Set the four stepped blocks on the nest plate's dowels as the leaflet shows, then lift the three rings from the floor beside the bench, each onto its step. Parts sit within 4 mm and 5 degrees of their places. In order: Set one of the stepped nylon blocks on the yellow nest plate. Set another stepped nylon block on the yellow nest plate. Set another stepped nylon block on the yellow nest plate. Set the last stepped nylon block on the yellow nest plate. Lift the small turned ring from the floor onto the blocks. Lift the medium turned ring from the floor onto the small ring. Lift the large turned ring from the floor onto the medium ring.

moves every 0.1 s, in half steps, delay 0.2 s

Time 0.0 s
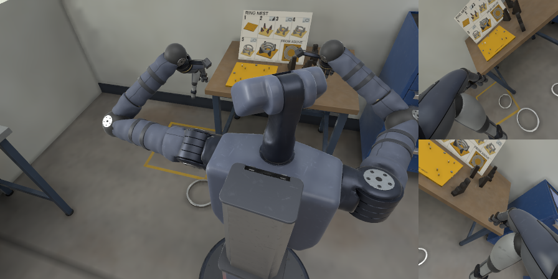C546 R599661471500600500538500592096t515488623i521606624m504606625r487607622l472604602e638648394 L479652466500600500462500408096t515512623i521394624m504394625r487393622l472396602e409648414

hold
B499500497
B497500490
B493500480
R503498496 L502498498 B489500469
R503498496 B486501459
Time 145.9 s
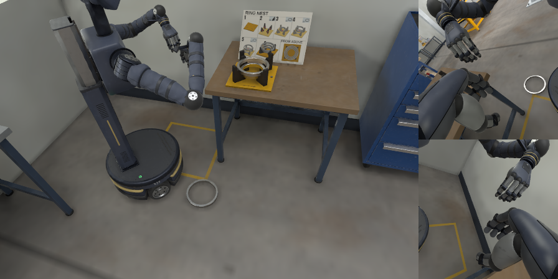C546 R456687574494599512454486588039t515520625i521574626m504574625r487575621l473576609e466679479 L431687622506599488454514588039t515481624i521426626m504426626r488426621l472424610e359680686

B500500421
B500500423
B500500427
B499500431
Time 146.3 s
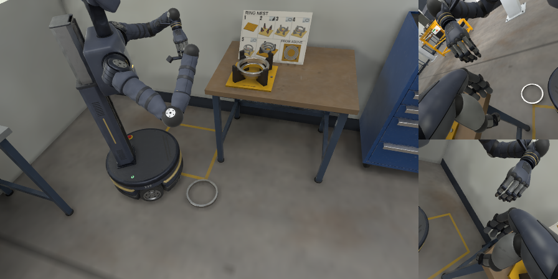C546 R458687548497599514477486596039t515520625i521574626m504574625r487575621l473576609e445679453 L445687601503599486477514596039t515481624i521426626m504426626r488426621l472424610e392680680

B499500437
B500500443
B500500451
R502500502 B500500459
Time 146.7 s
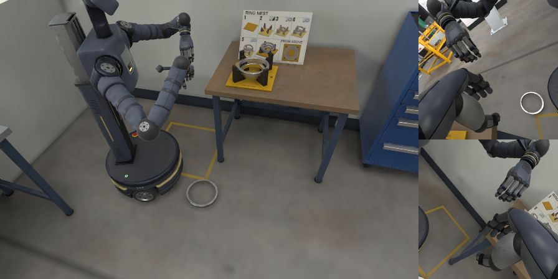C546 R455687529499599514496486599039t515520625i521574626m504574625r487575621l473576609e422679436 L453687583501599486496514599039t515481624i521426626m504426626r488426621l472424610e418680669

B500500468
B500500477
L500500502 B499500486
R500500502 L499500504
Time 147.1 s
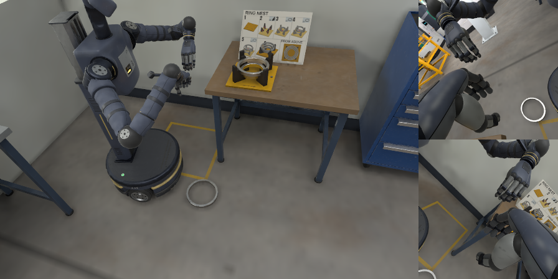C546 R451687514502599514511486598039t515520625i521574626m504574625r487575621l473576609e407680429 L456687567498599486511514598039t515481624i521426626m504426626r488426621l472424610e432680660

hold
hold
hold
hold
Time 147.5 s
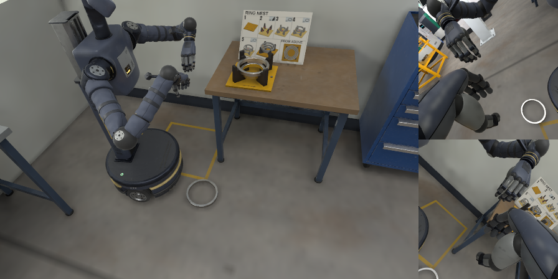C546 R450687511502599514513486598039t515520625i521574626m504574625r487575621l473576609e404680427 L456687565498599486513514598039t515481624i521426626m504426626r488426621l472424610e435680659

R496500499 L496500499
R481500503 L482500501
R463500504 L463500504
R443498505 L444498508
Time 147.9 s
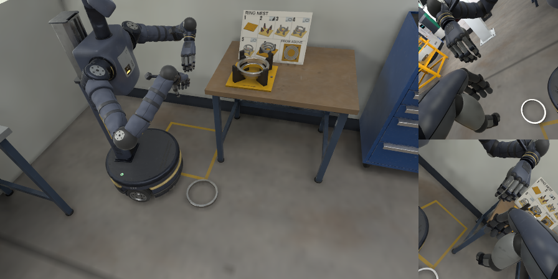C546 R449687511502599514513486598039t515520625i521574626m504574625r487575621l473576609e404680427 L456687565498599486513514598039t515481624i521426626m504426626r488426621l472424610e434680659

R430498507 L432498506
R440500507 L441500505
R459500504 L459500504
R480502501 L482500501
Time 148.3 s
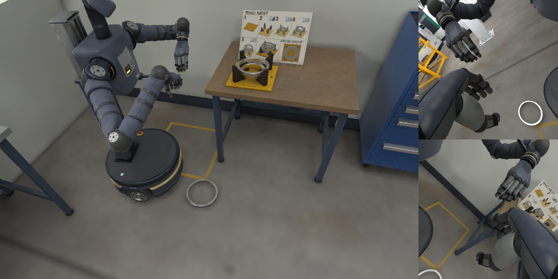C546 R438687513502599514513486598039t515520625i521574626m504574625r487575621l473576609e398679424 L445687567499599486513514598039t515481624i521426626m504426626r488426621l472424610e430679663

L494500501
R500500500
hold
L500502500
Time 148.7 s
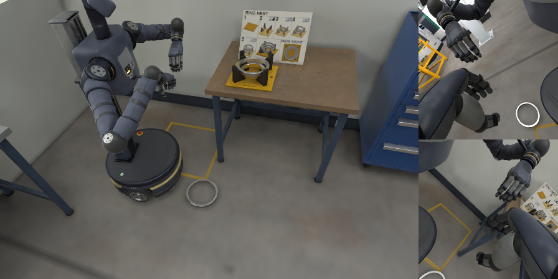C546 R433687513502599514513486598039t515520625i521574626m504574625r487575621l473576609e395678422 L440687567498599486513514598039t515481624i521426626m504426626r488426621l472424610e428678665

R500502500 L500504500
R500510500e502508500 L500510500e500508500
R500518500e502516500 L500516500e502516500
R500522500e502524500 L500522500e502524500
R500528500e500530500 L500528500e500530500
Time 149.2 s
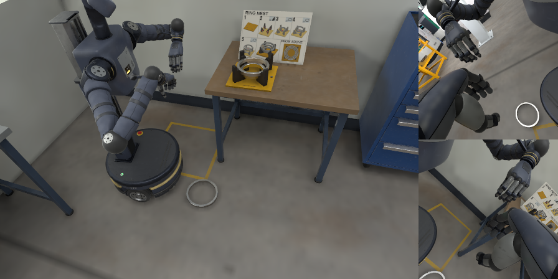C546 R433688513502599514513486598039t515520625i521574626m504574625r487575621l473576609e395679422 L440688567498599486513514598039t515481624i521426626m504426626r488426621l472424610e428679665

R500536500e500536500 L500536500e500536500
R500542500e500542500 L500542500e500542500
R500546500e500546500 L500546500e498546500
R500552500e496546499 L500552500e496546501
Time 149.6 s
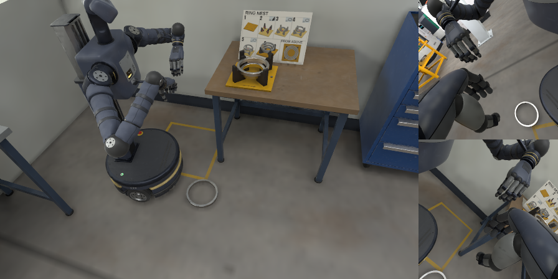C546 R433695513502599514513486598039t515520625i521574626m504574625r487575621l473576609e395685422 L440695567498599486513514598039t515481624i521426626m504426626r488426621l472424610e428686665

R500552500e496546499 L500552500e496546501
R500546500e498544500 L500546500e498544500
R500542500e500542500 L500542500e500542500
R500540500e502542500 L500540500e500542500
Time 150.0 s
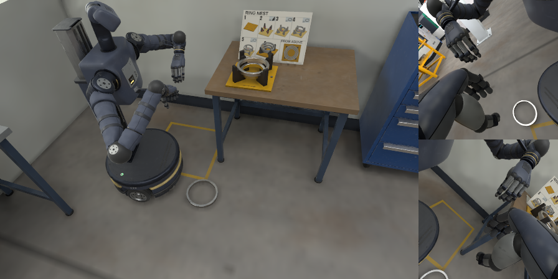C546 R433704513502599514513486598039t515520625i521574626m504574625r487575621l473576609e394695422 L440704567498599486513514598039t515481624i521426626m504426626r488426621l472424610e428696665

R498540500e500542500 L500540500e500542500
R498542500e500540500 L500542500e500540500
R500544500e500542500 L500544500e500542500
R500540500e502542500 L500540500e502542498
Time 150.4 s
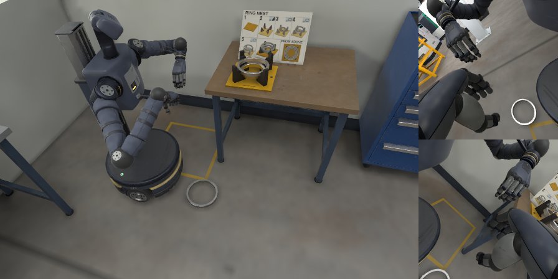C546 R433715513502599514513486598039t515520625i521574626m504574625r487575621l473576609e394705422 L440715567498599486513514598039t515481624i521426626m504426626r488426621l472424610e427705665

R500540500e502544500 L500540500e502544498
R500544500e500544500 L500544500e500544500
R500546500e500544500 L500546500e498544500
R500544500e500544500 L500542500e500544500
